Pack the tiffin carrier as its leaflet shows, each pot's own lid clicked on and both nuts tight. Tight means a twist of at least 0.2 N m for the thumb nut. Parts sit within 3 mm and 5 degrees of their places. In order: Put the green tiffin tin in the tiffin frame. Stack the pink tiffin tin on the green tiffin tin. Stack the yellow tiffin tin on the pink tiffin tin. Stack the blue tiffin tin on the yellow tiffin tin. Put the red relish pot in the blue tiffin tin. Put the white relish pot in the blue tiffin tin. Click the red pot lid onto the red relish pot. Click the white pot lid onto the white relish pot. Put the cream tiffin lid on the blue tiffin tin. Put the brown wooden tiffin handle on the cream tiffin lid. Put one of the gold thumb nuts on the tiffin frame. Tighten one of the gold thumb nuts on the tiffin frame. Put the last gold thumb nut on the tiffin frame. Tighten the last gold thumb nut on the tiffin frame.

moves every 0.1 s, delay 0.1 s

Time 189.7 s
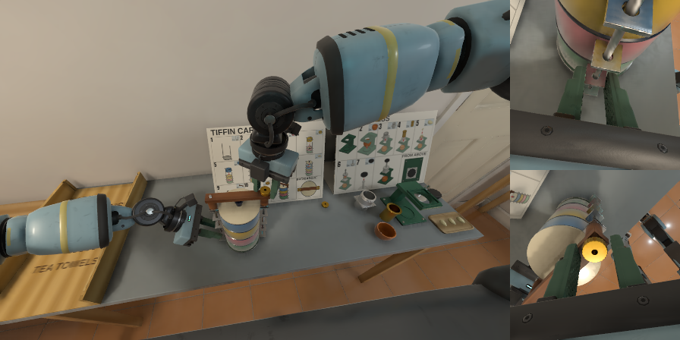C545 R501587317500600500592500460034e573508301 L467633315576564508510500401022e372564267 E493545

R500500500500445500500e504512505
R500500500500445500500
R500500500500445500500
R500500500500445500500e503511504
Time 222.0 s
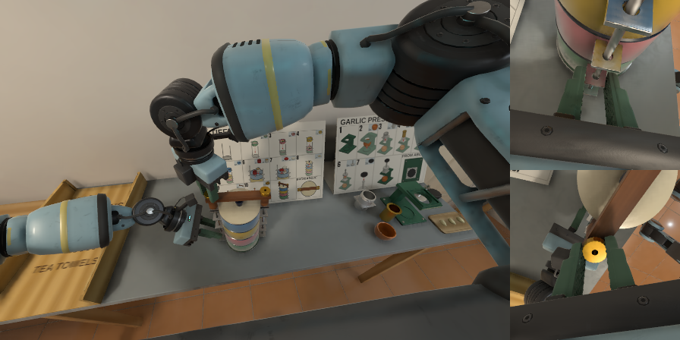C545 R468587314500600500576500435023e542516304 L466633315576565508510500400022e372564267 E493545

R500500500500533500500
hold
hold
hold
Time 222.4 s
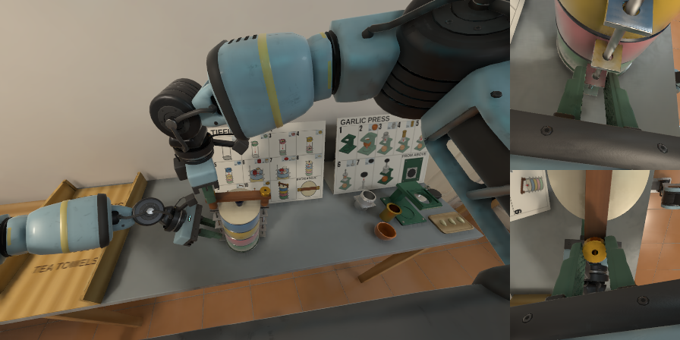C545 R468587314500600500536500407023e541513303 L466633315576565508510500400022e372564267 E493545

R500500500500500500511
hold
hold
hold
R500500500500488500500
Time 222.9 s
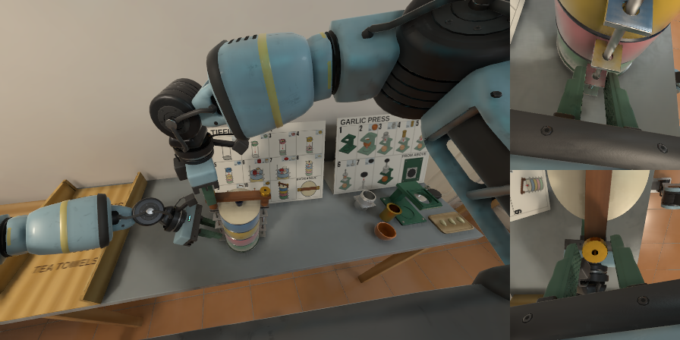C545 R468587314500600500536500407034e541513303 L466633315576565508510500401022e372564267 E493545

R500500500500466500500
R500500500500450500500
R500500500500445500500
R500500500500445500500
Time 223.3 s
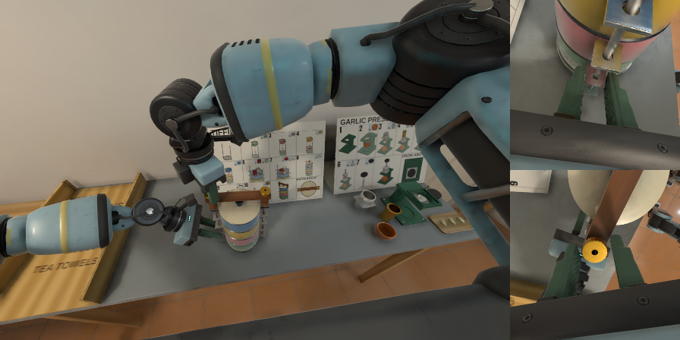C545 R468587314500600500572500431034e542516304 L466633315576565508510500401022e372564267 E493545

R500500500500446500500
R500500500500445500500e502508503
R500500500500445500500
R500500500500446500500
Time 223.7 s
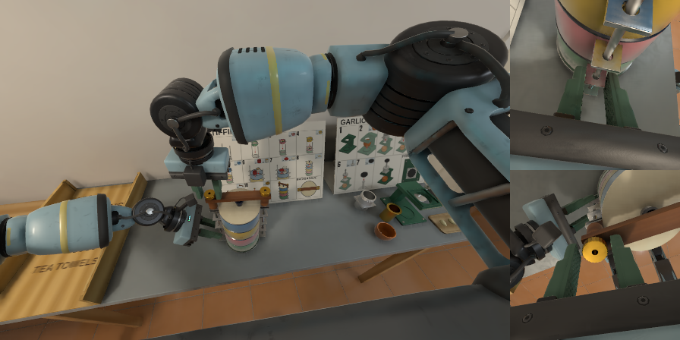C545 R468587314500600500600500507034e543521306 L466633315576565508510500401022e372564266 E493545

R500500500500445500500
R500500500500445501500
R500500500500445501500
R500501500501445500500e501507502
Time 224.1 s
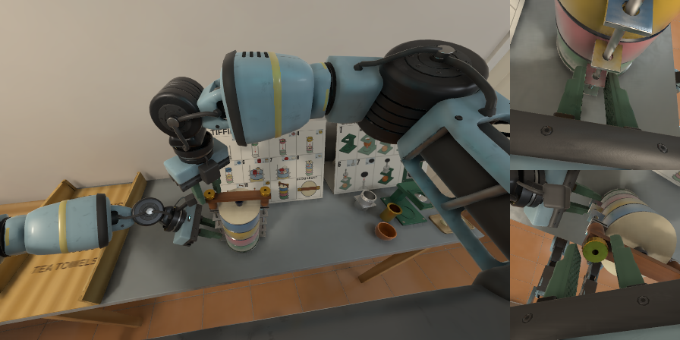C545 R468586314500600500570500571034e544525308 L466633314576565508510500401022e372564266 E493545

R500500500501445500500
R500500500500445500500
R500500500500445500500
R500500500500445500500e500506501
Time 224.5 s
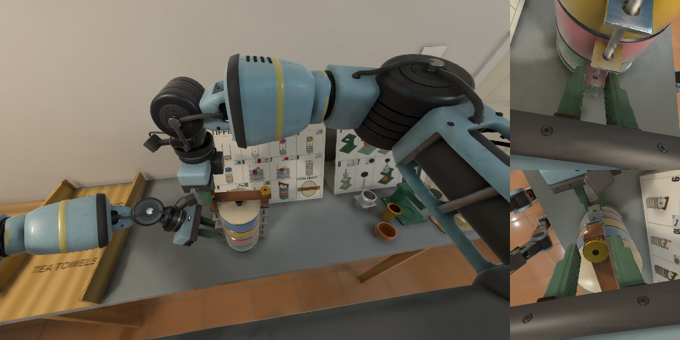C545 R468586314500600500486500599034e545528309 L467633314576565508510500401022e372564267 E493545

R500500500500446500500
R500500500501445500500
R500502500500445500500
R500500500500445500500
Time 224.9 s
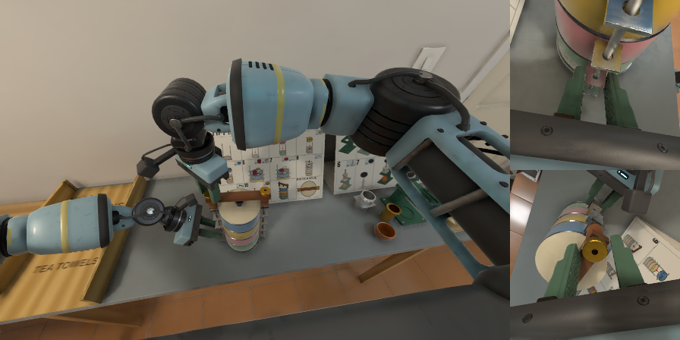C545 R468587314500600500417500556034e545532310 L466633315576565508510500400022e372564267 E493545

R500500500500446500500e500501500
R500500500500445500500
R500500500501445500500
R500501500501445500500
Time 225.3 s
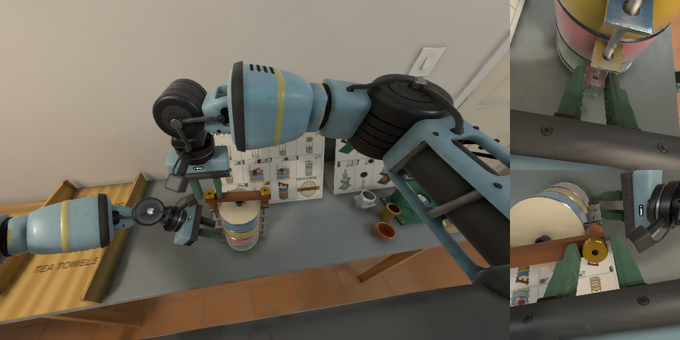C545 R468587314500600500403500477034e545534310 L466634315576565508510500400022e372564267 E493545

R500500500500445500500
R500500500500457500500
R500500500500480500500
R500499500500495500500
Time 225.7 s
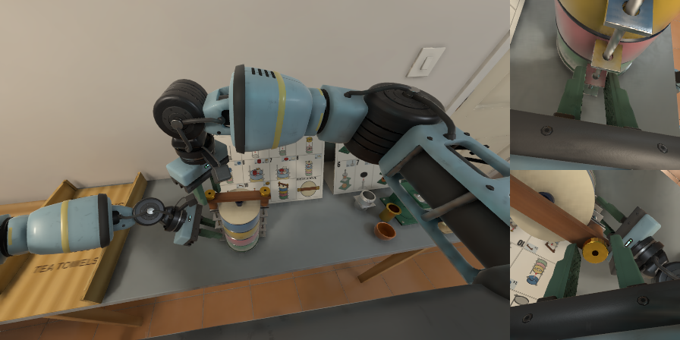C545 R468587314500600500441500419034e545537310 L466634315576565508510500400022e372564267 E493545

hold
hold
R500500500500500500466
hold
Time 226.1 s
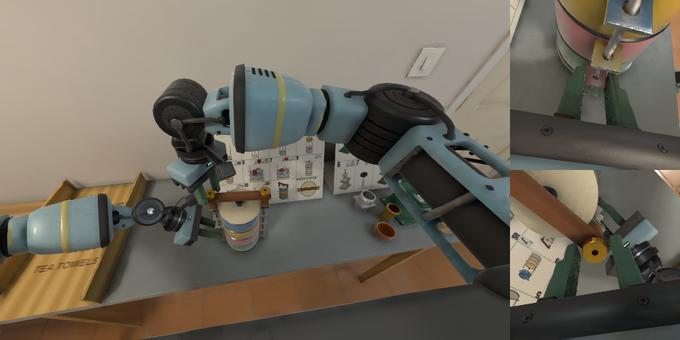C545 R468587314500600500449500414034e545537310 L466634315576565508510500400022e372564267 E493545

hold
hold
R500500500500503500500
R500500500500521500500
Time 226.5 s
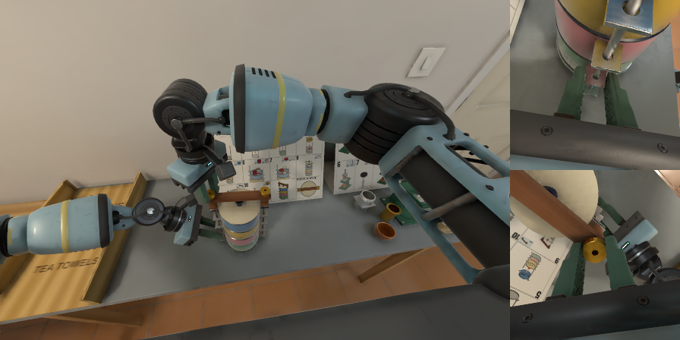C545 R468587314500600500449500414023e545537310 L466634315576565508510500400022e372564267 E493545

R500500500500542500500
R500501500500553500500
R500501500500555500500e500492499
R500501500499555500500
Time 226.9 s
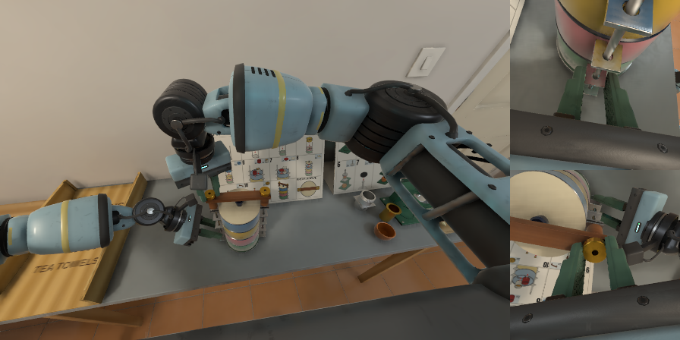C545 R468587314500600500408500460023e545536310 L466634315576565508510500400022e372564267 E493545

R500501500499556500500
R500501500499555500500
R500500500500554500500
R500500500500555500500
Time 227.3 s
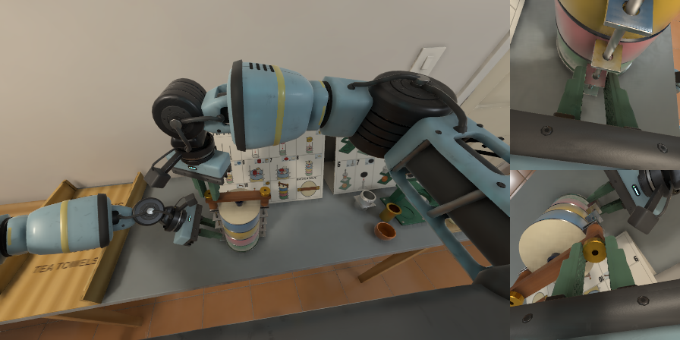C545 R468587314500600500408500540023e545533310 L466633315576565508510500400022e372564267 E493545

R500500500499556500500
R500500500499556500500e500491498
R500501500500555500500
R500501500500555500500
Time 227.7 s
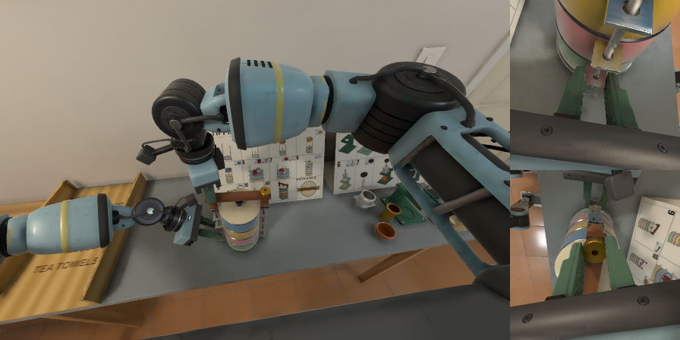C545 R468587314500600500458500591023e545530309 L466633315576565508510500400022e372564267 E493545

R500501500499555500500
R500501500499555500500
R500500500500555500500
R500501500500555500500e499489497
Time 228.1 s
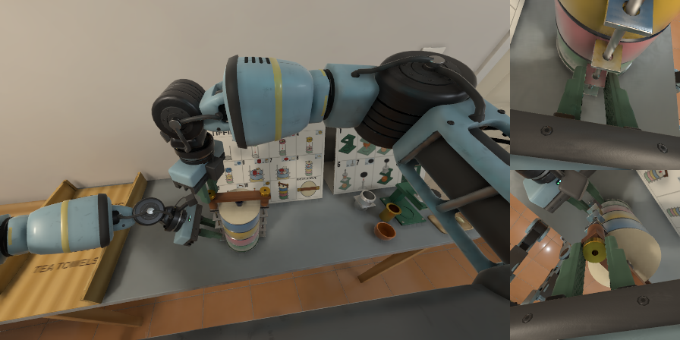C545 R468587314500600500548500588023e544527309 L466634315576565508510500400022e372564267 E493545

R500501499499555500500
R500501499499555500500
R500501499499555500500
R500501499499555500500
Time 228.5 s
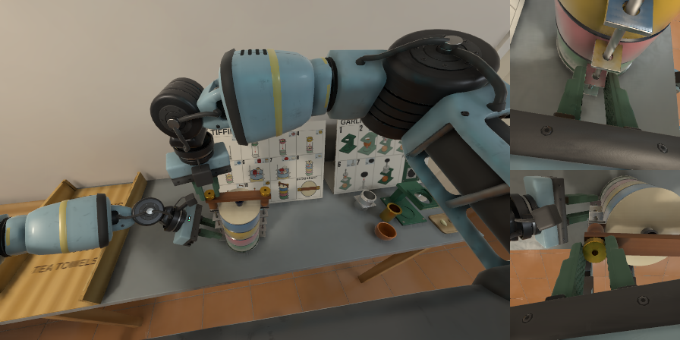C545 R468587314500600500597500525023e544522307 L466633315576565508510500400022e372564267 E493545

R500501499499555500500
R500501499499555500500
R500501499500555500500e497486494
R500501499500555500500
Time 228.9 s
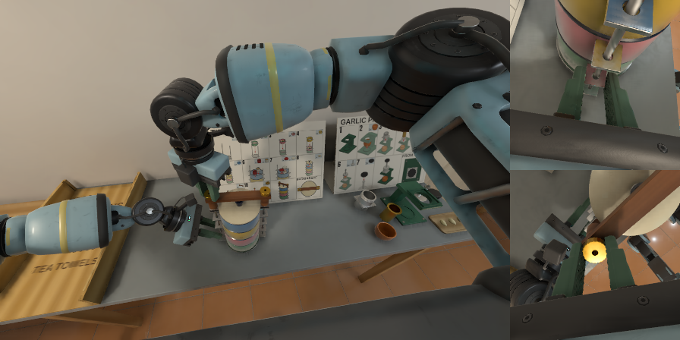C545 R468587314500600500589500454023e543518305 L466633315576565508510500400022e372564267 E493545

R499501499499552500500
R499501499499535500500
hold
R499501499500502500500
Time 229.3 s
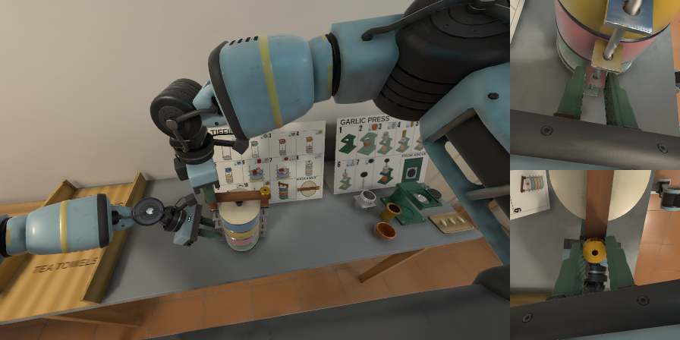C545 R468587314500600500537500407023e542513303 L466633315576565508510500401022e372564267 E493545

hold
hold
R499501500500500500511
hold
R500500500
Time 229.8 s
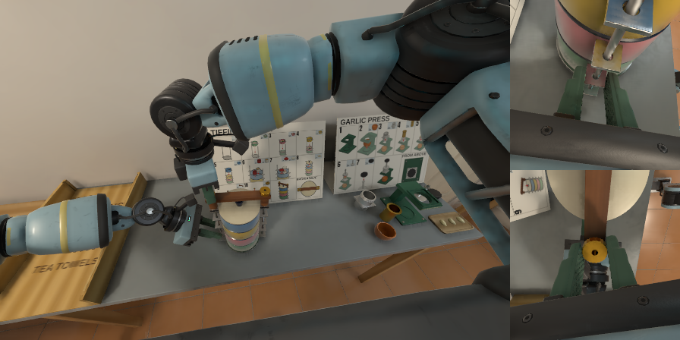C545 R468587314500600500536500407033e542513303 L466633315576565508510500401022e372564267 E493545

hold
R500499500500497500500
R500499500500479500500
R500500500500458500500
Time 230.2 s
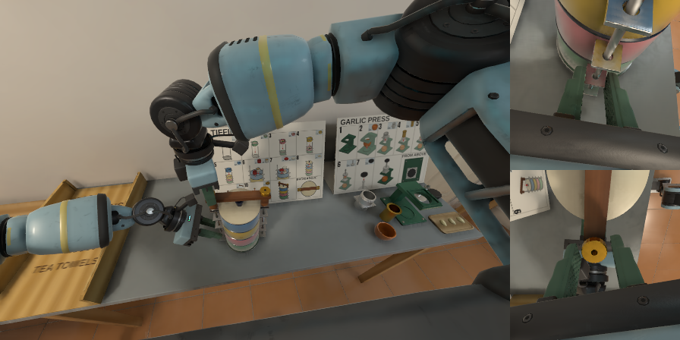C545 R468587314500600500537500407034e542513303 L466633315576565508510500401022e372564267 E493545

R500501500500447500500
R500500500500445500500
R500500501500445500500
R500500501500445500500
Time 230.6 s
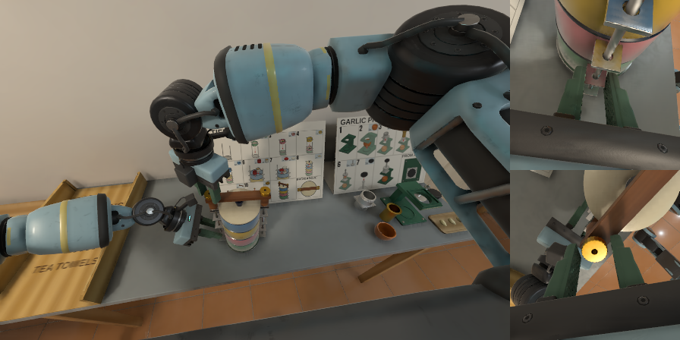C545 R468587314500600500589500454034e543518306 L466633315576565508510500401022e372564267 E493545

R500500500500445500500e502508503
R500500500500445500500
R500501500501445500500
R500501500500445501500
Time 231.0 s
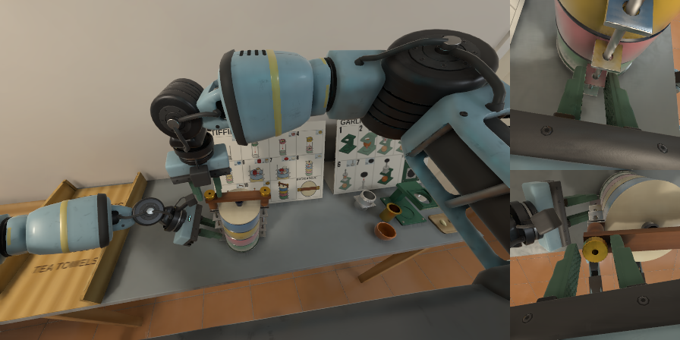C545 R468587314501600500594499535034e544523307 L466633315576565508510500400022e372564267 E493545

R500500500500445500500
R500500500500445500500
R500500500501445500500e501504501
R500500500500445500500
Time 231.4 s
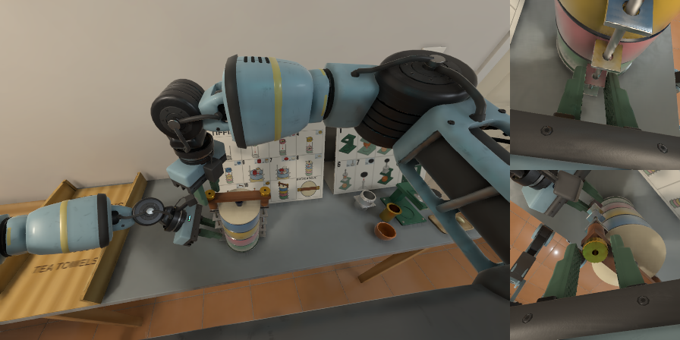C545 R468587314500600500538500592034e544527309 L466633315576565508510500401022e372564267 E493545

R500500500500445500500
R500501500500445500500
R500500500500445500500
R500500500500445500500
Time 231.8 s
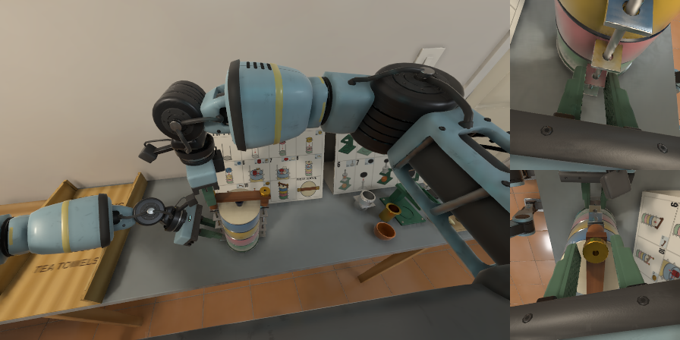C545 R468588314500600500457500591034e545531309 L466634315576565508510500400022e372564267 E493545

R500500500500445500500
R500500500500445500500
R500500500500445500500
R500501500500446500500e500503501
